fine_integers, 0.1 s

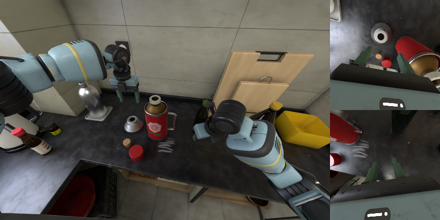R 468 -136 156, 32 10 -94, 27 -96 -1, 38. L 626 202 225, 1 0 -100, -7 -100 0, 74. Base. Head 3 43. Camera 192 4 567, 73 3 -68, 5 -100 0
46844,-13641,15630,-30183,-4116,-5157,3833,62639,20248,22458,-31388,1051,-113,7351,0,0,0,462,7521

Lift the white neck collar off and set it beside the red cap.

46839,-13643,15612,-30186,-4117,-5153,3833,62310,18932,27058,-30976,5277,22,7351,-1,1,0,444,7513
